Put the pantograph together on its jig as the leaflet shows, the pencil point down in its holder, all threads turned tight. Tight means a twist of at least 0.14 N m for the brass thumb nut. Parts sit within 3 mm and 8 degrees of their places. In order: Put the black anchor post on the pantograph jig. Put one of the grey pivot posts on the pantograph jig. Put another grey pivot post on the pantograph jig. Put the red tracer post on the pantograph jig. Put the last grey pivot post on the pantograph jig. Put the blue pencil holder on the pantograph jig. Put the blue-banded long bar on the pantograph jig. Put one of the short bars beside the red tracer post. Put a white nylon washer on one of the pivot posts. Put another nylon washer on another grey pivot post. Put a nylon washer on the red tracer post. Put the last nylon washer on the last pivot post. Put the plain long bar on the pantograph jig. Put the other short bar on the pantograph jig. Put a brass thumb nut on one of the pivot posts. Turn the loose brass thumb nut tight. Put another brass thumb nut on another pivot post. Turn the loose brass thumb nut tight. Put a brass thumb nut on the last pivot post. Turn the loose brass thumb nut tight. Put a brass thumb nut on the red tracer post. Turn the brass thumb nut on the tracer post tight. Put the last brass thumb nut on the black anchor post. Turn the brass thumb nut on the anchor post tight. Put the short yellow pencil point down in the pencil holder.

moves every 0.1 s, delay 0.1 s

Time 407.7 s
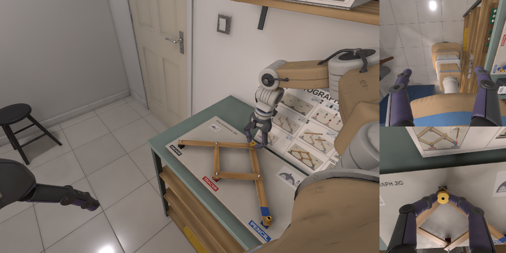C542 R563643379500600500536500407020t500482645i500519646e585546336 L446572268500600499576500565126t500575646i500426647e410497228 E460542

R499498498500560500500
R499498498500560500500
R499499498500560500500e497502501
R500499498500560500500
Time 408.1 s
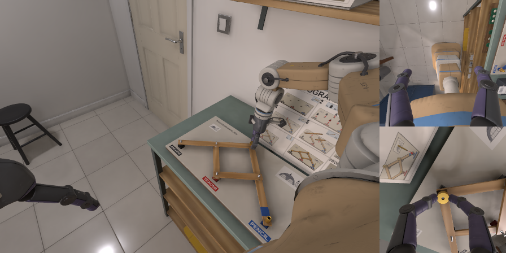C542 R563643379500600500452500412020t500482645i500519646e585548336 L446572268500600499576500565126t500575646i500426647e410497228 E460542

R499498498500561500500
R500498498500560500500
R499498499500560500500
R500498499500561500500
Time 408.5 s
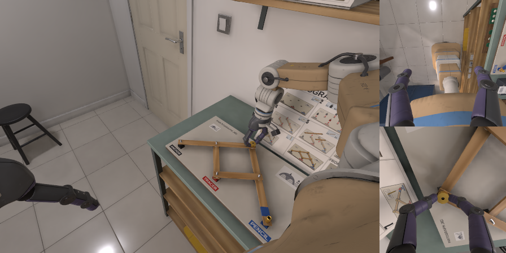C542 R563643379500600500402500480020t500482645i500518646e585549336 L446572268500600499576500565126t500575646i500426647e410497228 E460542

R500499498500560501500
R500499498501560501500e500501500
R500498498501560500500
R499498499500561500500
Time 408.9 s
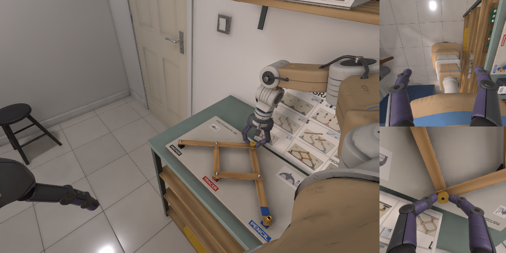C542 R563643379500600500422500562019t500482645i500518646e585550335 L446572268500600499576500565126t500575646i500426647e410497228 E460542

R499499499500560500500
R500498498500561500500
R500498498501560501500
R500499498501559501500
